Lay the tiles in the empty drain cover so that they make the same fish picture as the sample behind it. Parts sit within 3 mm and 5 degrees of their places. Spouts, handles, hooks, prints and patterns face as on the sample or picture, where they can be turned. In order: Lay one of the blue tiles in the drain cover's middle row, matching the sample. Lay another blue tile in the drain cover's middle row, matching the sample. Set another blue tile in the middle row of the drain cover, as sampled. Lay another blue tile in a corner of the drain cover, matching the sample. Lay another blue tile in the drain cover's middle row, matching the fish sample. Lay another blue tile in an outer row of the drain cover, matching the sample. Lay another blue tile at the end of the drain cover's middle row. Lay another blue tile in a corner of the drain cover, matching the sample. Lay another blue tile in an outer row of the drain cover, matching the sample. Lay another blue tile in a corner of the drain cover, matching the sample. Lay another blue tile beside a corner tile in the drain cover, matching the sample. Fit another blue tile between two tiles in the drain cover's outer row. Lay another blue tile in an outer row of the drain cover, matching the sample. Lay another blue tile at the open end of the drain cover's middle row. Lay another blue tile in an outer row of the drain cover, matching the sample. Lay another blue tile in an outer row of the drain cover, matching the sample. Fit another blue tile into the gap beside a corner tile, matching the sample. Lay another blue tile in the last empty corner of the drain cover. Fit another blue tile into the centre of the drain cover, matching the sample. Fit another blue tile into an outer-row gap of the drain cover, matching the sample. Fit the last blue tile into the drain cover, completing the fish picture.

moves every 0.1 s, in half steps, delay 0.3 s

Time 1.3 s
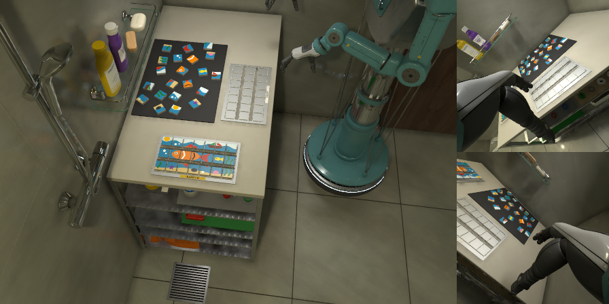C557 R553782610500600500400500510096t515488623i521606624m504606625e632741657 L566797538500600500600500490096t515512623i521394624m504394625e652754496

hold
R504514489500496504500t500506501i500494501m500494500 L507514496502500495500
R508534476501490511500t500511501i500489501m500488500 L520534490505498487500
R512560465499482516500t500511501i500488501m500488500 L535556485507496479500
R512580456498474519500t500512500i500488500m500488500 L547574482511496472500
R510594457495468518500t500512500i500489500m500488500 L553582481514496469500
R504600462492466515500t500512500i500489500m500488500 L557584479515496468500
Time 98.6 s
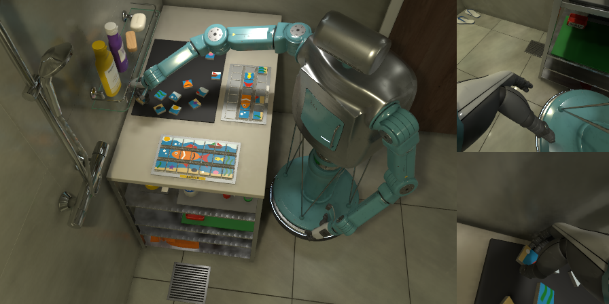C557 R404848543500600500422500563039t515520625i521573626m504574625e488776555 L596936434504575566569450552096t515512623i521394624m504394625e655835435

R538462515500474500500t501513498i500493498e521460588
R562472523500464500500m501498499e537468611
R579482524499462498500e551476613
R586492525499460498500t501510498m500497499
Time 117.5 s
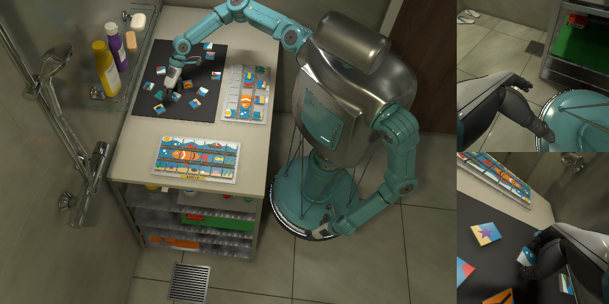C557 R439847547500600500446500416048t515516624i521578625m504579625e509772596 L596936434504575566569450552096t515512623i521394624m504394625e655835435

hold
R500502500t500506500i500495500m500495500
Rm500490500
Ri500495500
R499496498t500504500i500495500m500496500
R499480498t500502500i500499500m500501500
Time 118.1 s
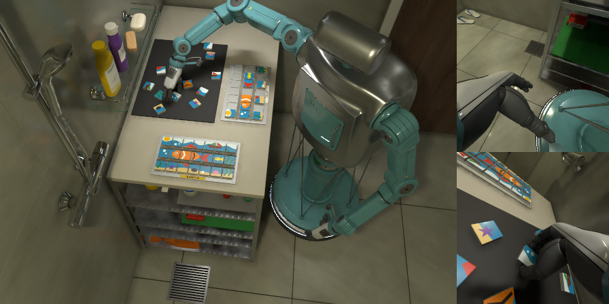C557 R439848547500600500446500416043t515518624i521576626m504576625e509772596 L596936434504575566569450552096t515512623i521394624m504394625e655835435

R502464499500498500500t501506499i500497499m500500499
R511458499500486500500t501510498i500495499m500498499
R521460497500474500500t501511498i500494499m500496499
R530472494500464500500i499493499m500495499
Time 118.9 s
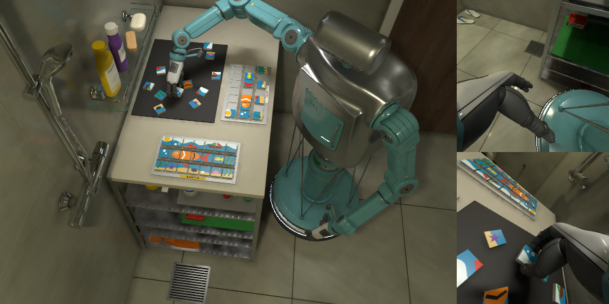C557 R444838546500600500464500407036t515521624i521572625m504572625e511768598 L596936434504575566569450552096t515512623i521394624m504394625e655835435

R545500491499460498500
R545500491500460500500
R545500491500460500500
R545500491500460500500
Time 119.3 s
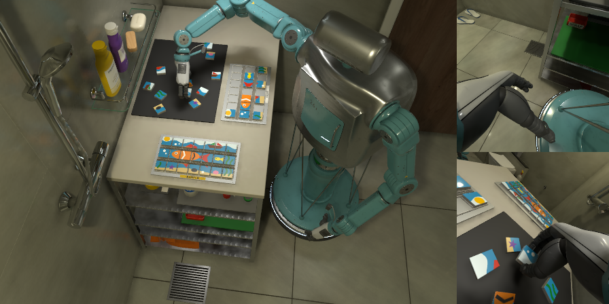C557 R454838544500600500493500400036t515521624i521572625m504572625e512767599 L596936434504575566569450552096t515512623i521394624m504394625e655835435

R545500491499460498500
R545500491499460498500
R545500491502460499500
R545500491502460499500
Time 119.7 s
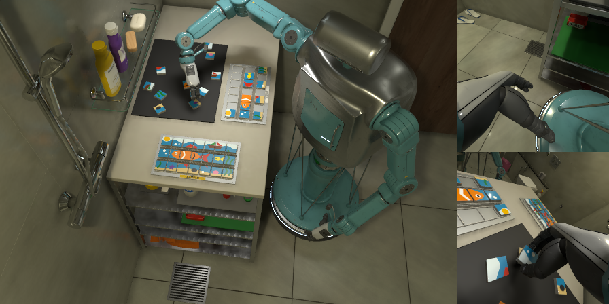C557 R463838542499600500522500402036t515521624i521572625m504572625e512766599 L596936434504575566569450552096t515512623i521394624m504394625e655835435

R545500491500460500500
R545500491500460500500
R545500491500460500500
R544500490499460498500
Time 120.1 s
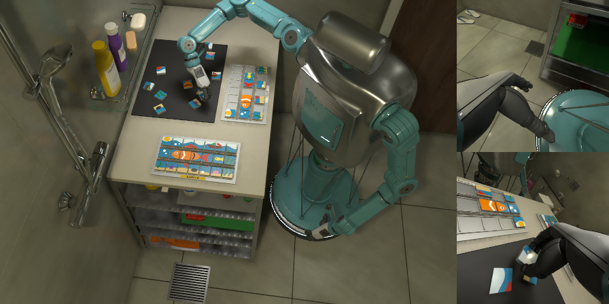C557 R473838540500600500550500413036t515521624i521572625m504572625e512767599 L596936434504575566569450552096t515512623i521394624m504394625e655835435

R545500491499460498500
R545500491500460500500
R545500491500460500500
R544500490502460499500
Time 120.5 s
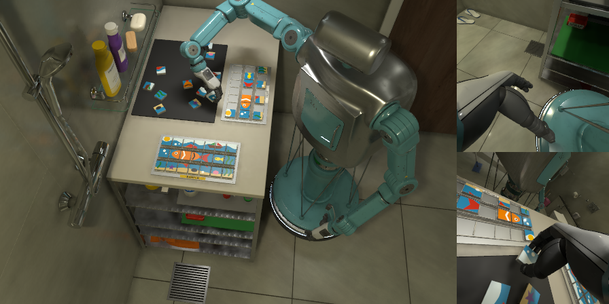C557 R482838539500600500573500431036t515521624i521572625m504572625e511768598 L596936434504575566569450552096t515512623i521394624m504394625e655835435

R545500491502460499500
R545504491500460500500
R543510492499460498500
R537522493499462498500
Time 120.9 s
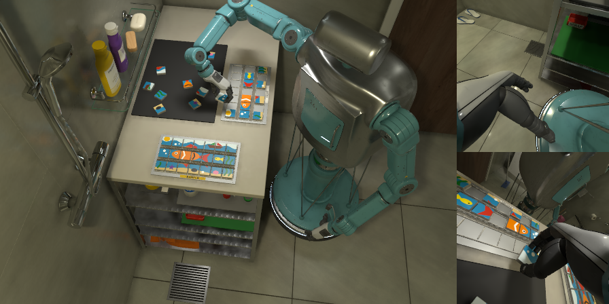C557 R492838537500600500590501456036t515521624i521572625m504572625e510770597 L596936434504575566569450552096t515512623i521394624m504394625e655835435

R528530493500466500500
R516522497500480500500
hold
hold
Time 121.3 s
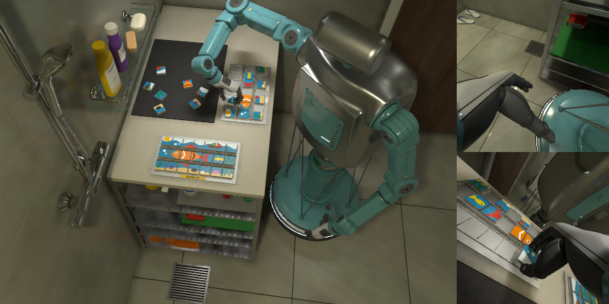C557 R500841535500600500598500483036t515521624i521572625m504572625e508773595 L596936434504575566569450552096t515512623i521394624m504394625e655835435

hold
R499512498500498500500
R499522498500494500500
R500526500
R500522500
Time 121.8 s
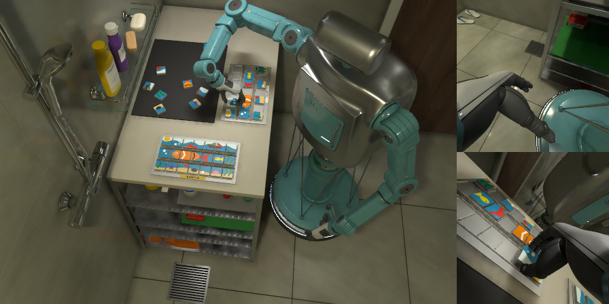C557 R501843535500600500599500488036t515521624i521572625m504572625e508776593 L596936434504575566569450552096t515512623i521394624m504394625e655835435

R500514500t499510498
hold
hold
Rt500505499i500497499m500498499
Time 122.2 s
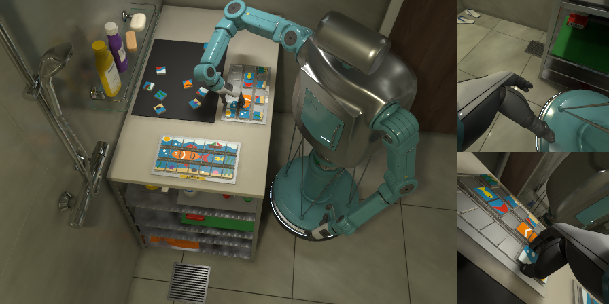C557 R501848535500600500600500491036t515521624i521572625m504572625e507778592 L596936434504575566569450552096t515512623i521394624m504394625e655835435

R500504500t501500500i500501500m500501500
Rt500499500
R500498500t500499500i500502500m500502500
R500480500t500498500i500502500m500503500
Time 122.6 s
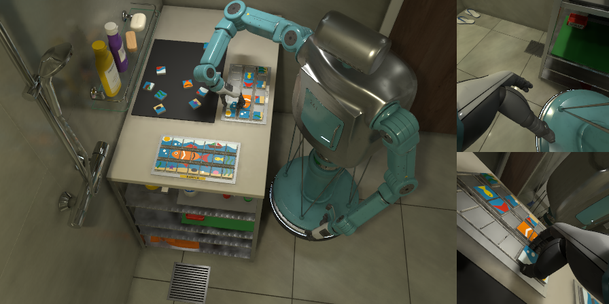C557 R501848535501600500600499491036t515520624i521572625m504571625e507779592 L596936434504575566569450552096t515512623i521394624m504394625e655835435

R498460501501502502500t500498500i500503500m500504500
R494454501501514502500i500503500
R488458499500526500500m500502501
R479472499500536500500
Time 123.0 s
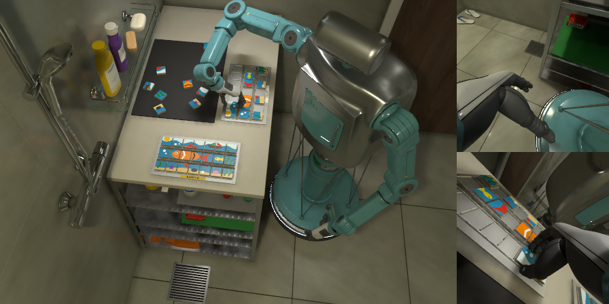C557 R501845535500600500600500491041t515518624i521574625m504574625e507778592 L596936434504575566569450552096t515512623i521394624m504394625e655835435

R475482499500540500500
R472492498500540500500
R472498498500540500500
R472500498500540500500
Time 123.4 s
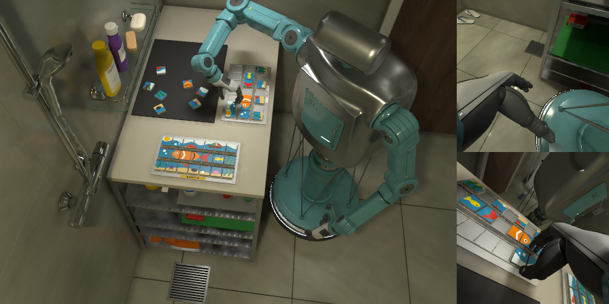C557 R498838535500600500596500471044t515517624i521577625m504576625e509773595 L596936434504575566569450552096t515512623i521394624m504394625e655835435

R473500500500540500500
R473500500500540500500
R472500498500540500500
R474502497500538500500
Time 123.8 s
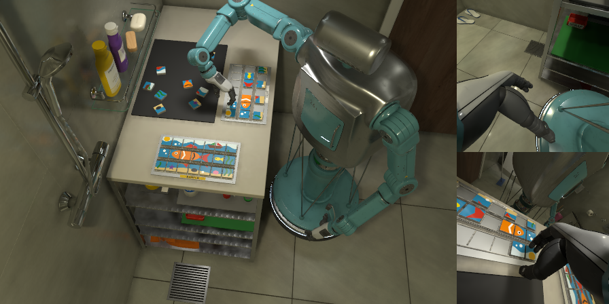C557 R492837534500600500583500445044t515517624i521577625m504576625e511769597 L596936434504575566569450552096t515512623i521394624m504394625e655835435

R475502499500538500500
R473500500498540501500
R472498498498540501500
R472500498500540500500
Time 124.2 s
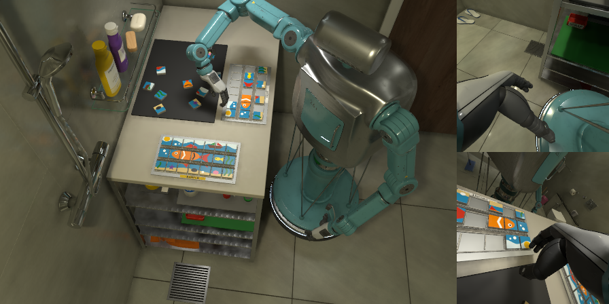C557 R487837534500600501564500423044t515517624i521577625m504576625e512766599 L596936434504575566569450552096t515512623i521394624m504394625e655835435

R474500497500540500500
R475500499500540500500
R475500499500538500500
R472500498501538502500
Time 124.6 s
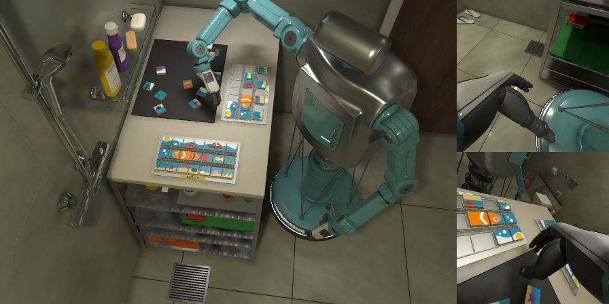C557 R481837533501600500539500408044t515517624i521577625m504576625e514763601 L596936434504575566569450552096t515512623i521394624m504394625e655835435

R472500498501540502500
R472500498500540500500e508498507
R473500500498540501500
R472498498498540501500
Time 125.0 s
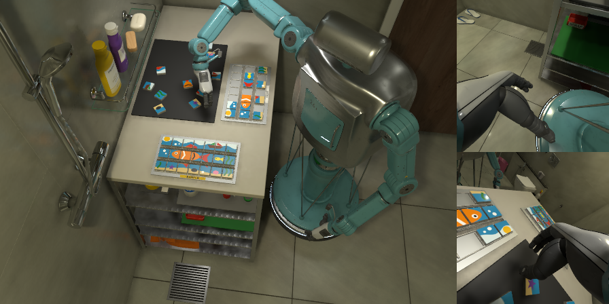C557 R475837533500600500511500401044t515517624i521577625m504576625e515760602 L596936434504575566569450552096t515512623i521394624m504394625e655835435

R475500499500540500500
R474500497500540500500
R474500497500540500500
R474500497500540500500
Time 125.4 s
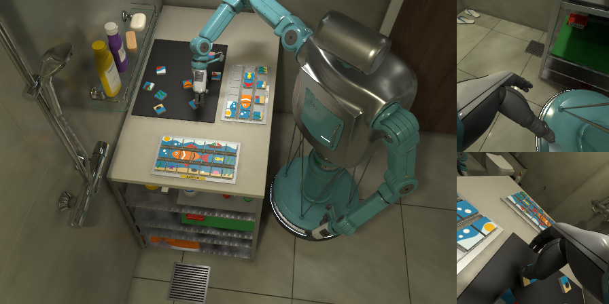C557 R470837533500600500482500402044t515517624i521577625m504576625e517759603 L596936434504575566569450552096t515512623i521394624m504394625e655835435

R472500498500540500500
R472500498500540500500
R472500498500540500500
R474500497500540500500
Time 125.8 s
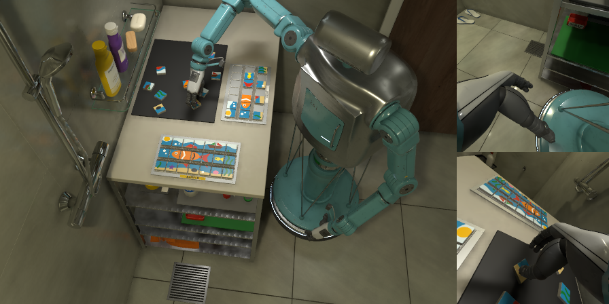C557 R464837532500600500454500411044t515517624i521577625m504576625e517759602 L596936434504575566569450552096t515512623i521394624m504394625e655835435

R473500500501540502500
R473500500501540502500
R472500498500540500500
R472500498500542500500
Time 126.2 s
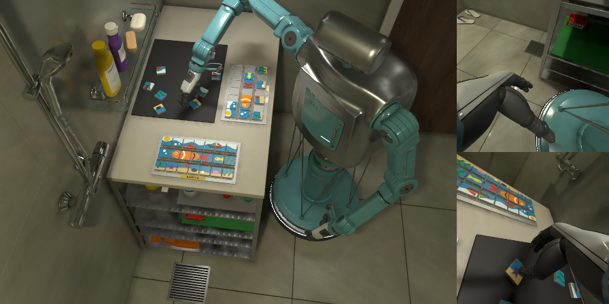C557 R458837532501600500431500428044t515517624i521577625m504576625e516760602 L596936434504575566569450552096t515512623i521394624m504394625e655835435

R472500498500542500500
R472498498500540500500
R472498498500540500500
R474500497501540502500
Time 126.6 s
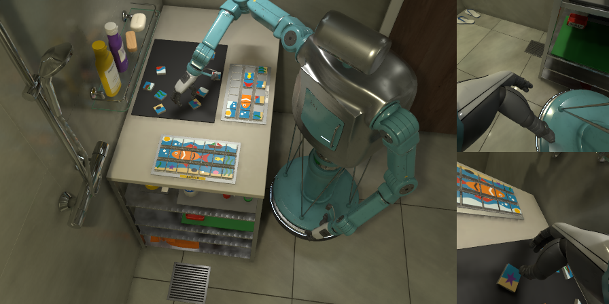C557 R453837532500600500413500451044t515517624i521577625m504576625e514764600 L596936434504575566569450552096t515512623i521394624m504394625e655835435

R475502499501540502500
R472500498500540500500
R472500498500540500500
R474500497500540500500
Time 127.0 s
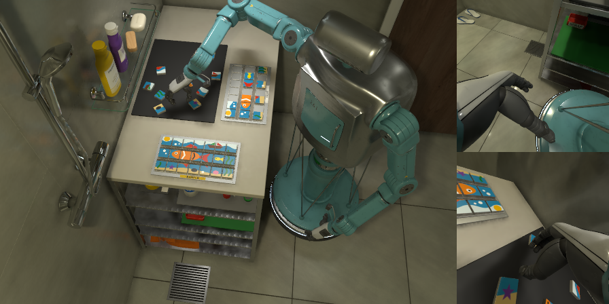C557 R447837531500600500402500479044t515517624i521577625m504576625e510770597 L596936434504575566569450552096t515512623i521394624m504394625e655835435

R474500497500538500500
R472500498501538502500
R473502500501540502500
R473500500500540500500
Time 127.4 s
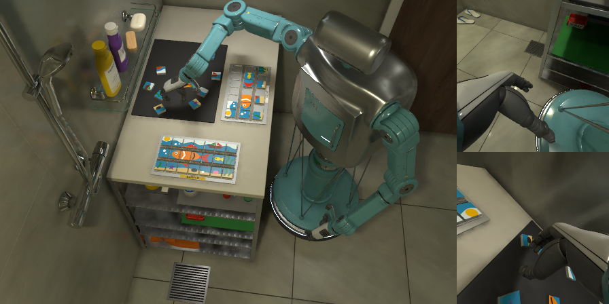C557 R441837531500600500400500508044t515517624i521577625m504576625e506777591 L596936434504575566569450553096t515512623i521394624m504394625e655835435

R474500497500540500500
R474500497500540500500
R472500498503540501500
R472500498503538501500
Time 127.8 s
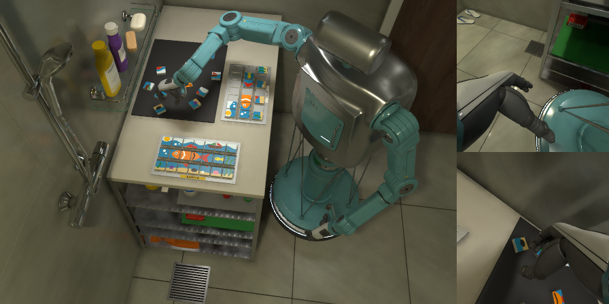C557 R435837531500600499407501536044t515517624i521577625m504576625e502784583 L596936434504575566569450553096t515512623i521394624m504394625e655835435

R474502497500538500500
R472504498500540500500
R474510497500540500500e479506443
R479522497501536502500
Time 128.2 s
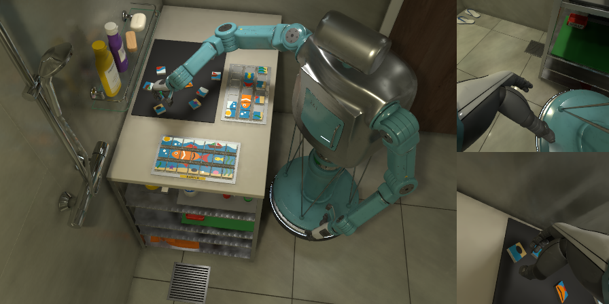C557 R430837530500600500421500561044t515517624i521577625m504576625e497789573 L596936434504575566569450552096t515512623i521394624m504394625e655835435

R484530499501532502500
R491522500500520500500
hold
hold
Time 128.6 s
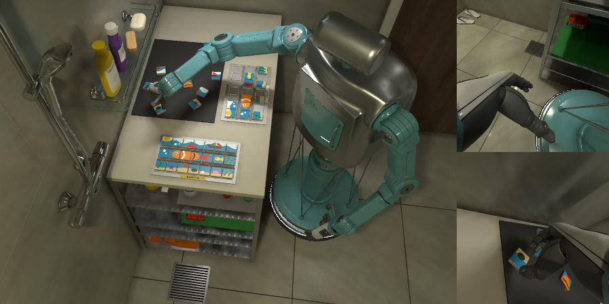C557 R425841530500600500441500581044t515517624i521577625m504576625e493791561 L596936434504575566569450553096t515512623i521394624m504394625e655835435

hold
R500512500t500498500i500502500m500502500
R500524500500498500500
R500526500
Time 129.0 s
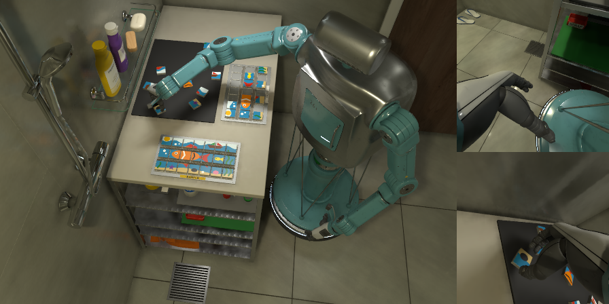C557 R424842530500600500446501584044t515517624i521577625m504576625e493793557 L596936434504575566569450552096t515512623i521394624m504394625e655835435

R498520501
R500512500
R500506500
hold
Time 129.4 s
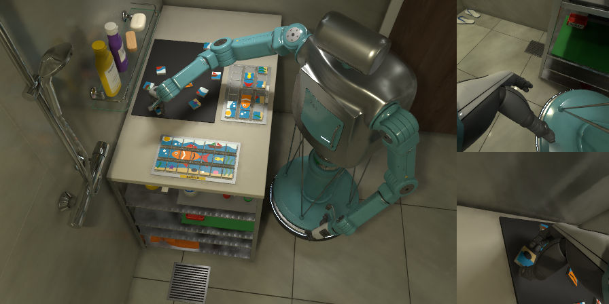C557 R424847530500600500445501584048t515516624i521578625m504578626e493794557 L596936434504575566569450553096t515512623i521394624m504394625e655835435

hold
Rt500503500i500497500m500497500
Rt500506500i500492500m500495500
R500502500i500495500m500495500
Rt500505500i500495500m500495500
Rt500499500i501500500m500495500
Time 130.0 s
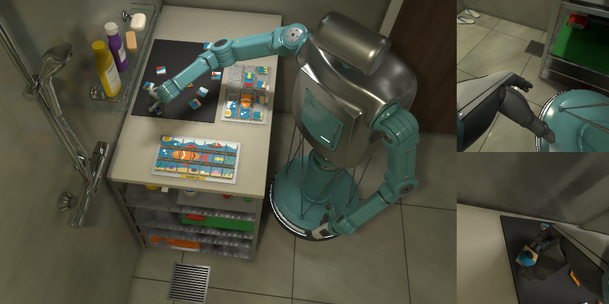C557 R424848530500600500445500584047t515516624i521578625m504578626e494795557 L596936434504575566569450552096t515512623i521394624m504394625e655835435

Rt500502500i500498500m500499500
Rt501507499i500495499m500499499
Rt501512498i500493499m500498499
Rt501511498
R500498500t501511498i500492499m500496499
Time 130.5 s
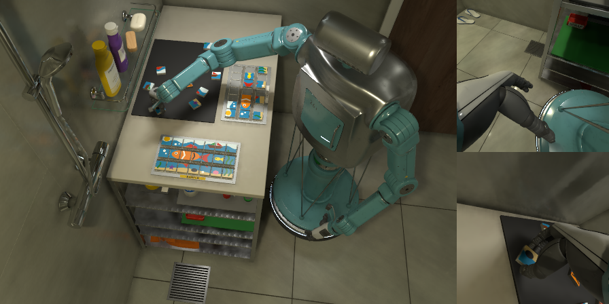C557 R424848530500600500445500584037t515520625i521572625m504572626e494795556 L596936434504575566569450552096t515512623i521394624m504394625e655835435

R500494500
R500480500
R502464499500498500500
R508458503500486500500
R516462506500474500500
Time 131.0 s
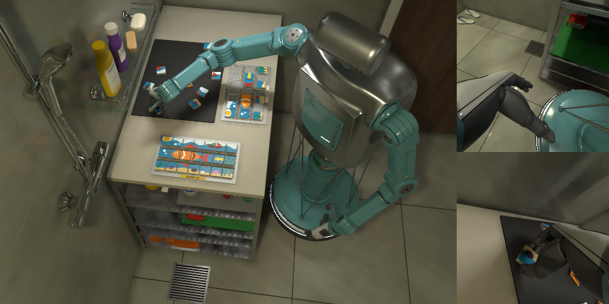C557 R424847530500600500445500584036t515521624i521571626m504572625e494795557 L596936434504575566569450552096t515512623i521394624m504394625e655835435

R528474506500466500500
R535484507500462500500
R537492508500460500500
R537496508500460500500
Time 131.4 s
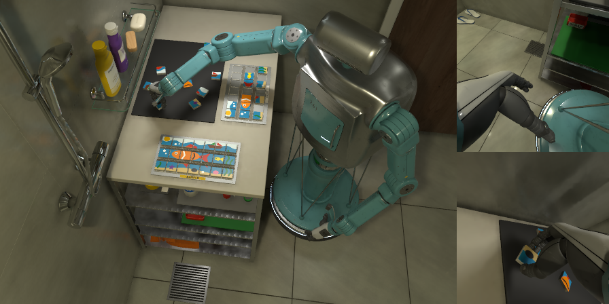C557 R426839530500600500435500576036t515521624i521571626m504572625e494792562 L596936434504575566569450552096t515512623i521394624m504394625e655835435

R539500507499460498500
R537500508499460498500
R537500508500460500500
R537500508500462500500
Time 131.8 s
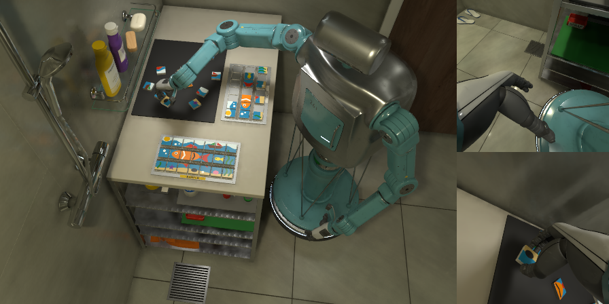C557 R434838532499600500416500554036t515521624i521571626m504572625e499789576 L596936434504575566569450552096t515512623i521394624m504394625e655835435

R537500508499462498500
R538500510499462498500
R538500510500460500500
R539500507500460500500
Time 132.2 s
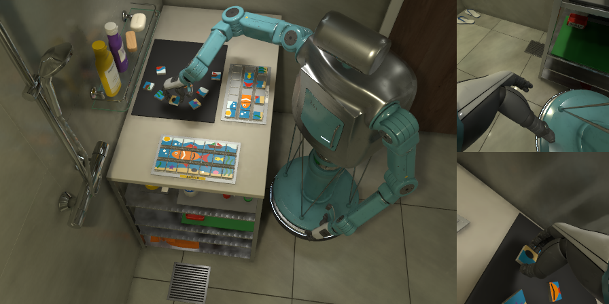C557 R442838534500600500404500528036t515521624i521571626m504572625e504782588 L596936434504575566569450552096t515512623i521394624m504394625e655835435

R539500507499460498500
R537500508499462498500
R537498508500462500500
R537500508500460500500
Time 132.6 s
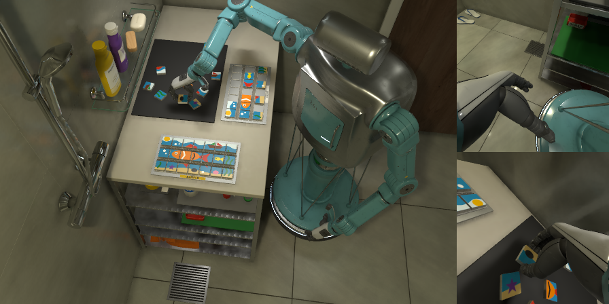C557 R451838535500600500400500499036t515521624i521571626m504572625e510771597 L596936434504575566569450552096t515512623i521394624m504394625e655835435

R537500508499460498500
R537500508499462498500e525460515
R537498508500462500500e523462511
R537498508500460500500
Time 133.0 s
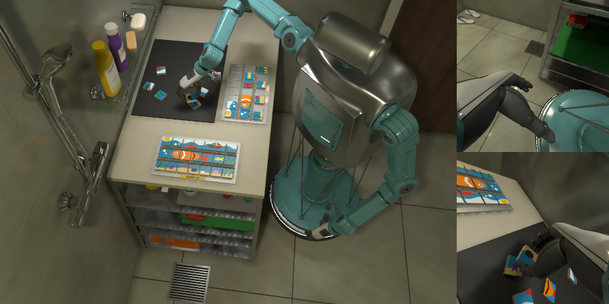C557 R459838537500600500405500470036t515521624i521571626m504572625e515760601 L596936434504575566569450552096t515512623i521394624m504394625e655835435

R537500508500460500500
R537500508499462498500
R538500510499462498500
R537500508500460500500
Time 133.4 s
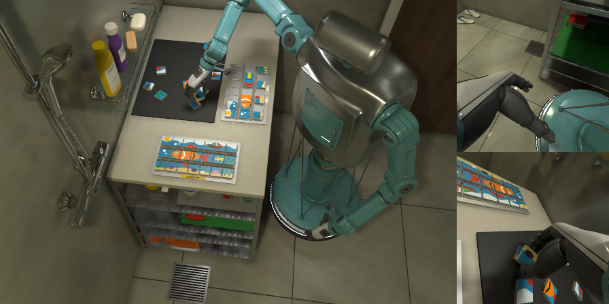C557 R467838539500600500417500444036t515521624i521571626m504572625e520751604 L596936434504575566569450552096t515512623i521394624m504394625e655835435

R537500508500460500500
R537500508500460500500
R537500507500460500500
R540500505499460498500
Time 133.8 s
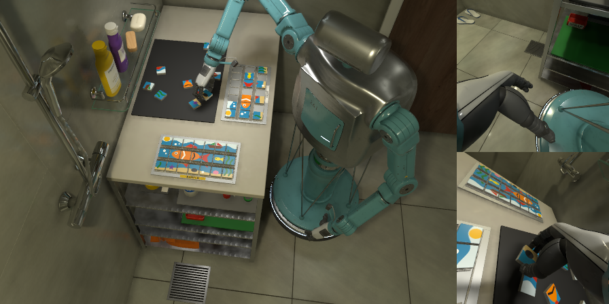C557 R474838541500600500436500423036t515521624i521571626m504572625e521741602 L596936434504575566569450552096t515512623i521394624m504394625e655835435

R541502507499460498500
R539502507499462498500
R537500508499462498500
R538500510502460499500
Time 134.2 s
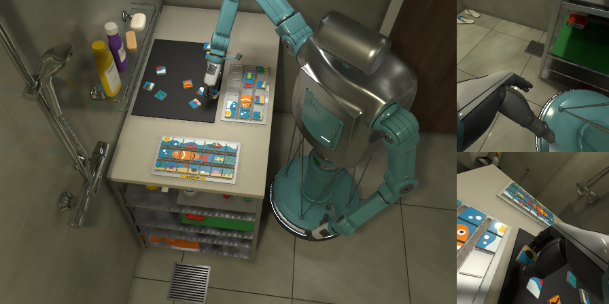C557 R482838542500600500461500408036t515521624i521571626m504572625e515728589 L596936434504575566569450552096t515512623i521394624m504394625e655835435

R538500510502460499500t500511498m501496499
R537500508500460500500
R537500508499462498500
R537500508499462498500
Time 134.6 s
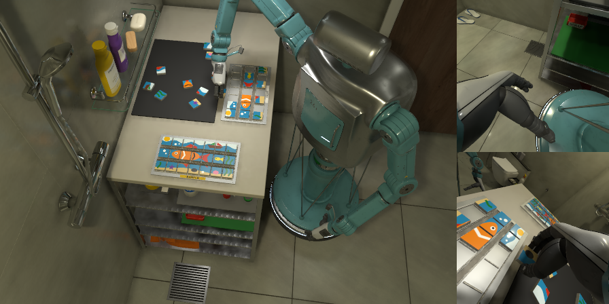C557 R491838544500600500489500401036t515521624i521571626m504572625e511724582 L596936434504575566569450552096t515512623i521394624m504394625e655835435

R537500508500460500500
R537500508500460500500
R537500508500460500500
R537500507500460500500
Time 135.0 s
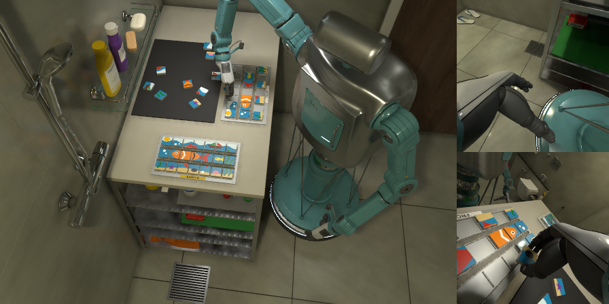C557 R499838546500600500517500401036t515521624i522571626m505572625e509722578 L596936434504575566569450552096t515512623i521394624m504394625e655835435

R538498506500462500500
R537498508502462499500
R537500508502460499500
R537500508499460498500
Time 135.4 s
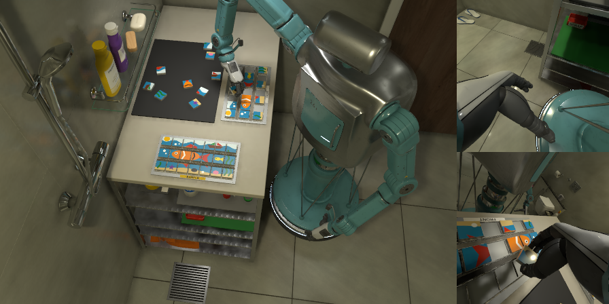C557 R507838548500600500545500411036t515521624i522571626m505572625e508721574 L596936434504575566569450552096t515512623i521394624m504394625e655835435

R537500508499462498500e496498487
R539500507500462500500e497498490
R537500508500460500500e499496494
R537500508500460500500e496498493
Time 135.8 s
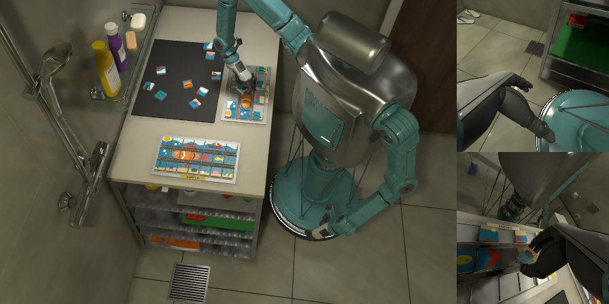C557 R515838550500600500569500427036t515521624i522571626m505572625e506720570 L596936434504575566569450552096t515512623i521394624m504394625e655835435

R537500508500460500500e496498493
R537500508502462499500e497500495
R539502507502462499500e496504495
R537510507500462500500e489510492
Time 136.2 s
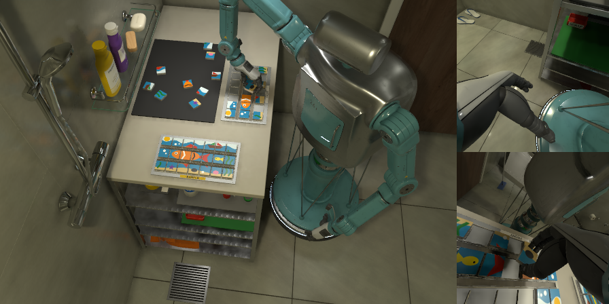C557 R523838551500600500587500450036t515521624i522571626m505572625e506720568 L596936434504575566569450553096t515512623i521394624m504394625e655835435

R529522506500462500500e474522479
R522530505500468500500t502511498i499492498
R512522503500480500500
R505508502
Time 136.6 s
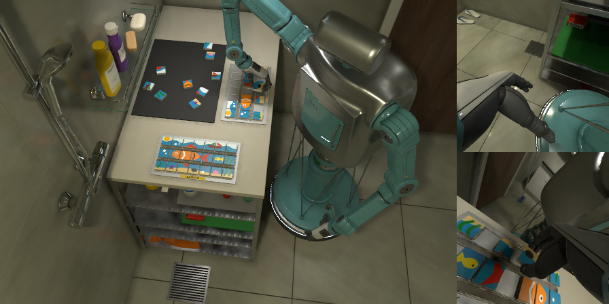C557 R530839553500600500597500476036t515521624i522571626m505572625e504721567 L596936434504575566569450552096t515512623i521394624m504394625e655835435

hold
hold
hold
R499510498
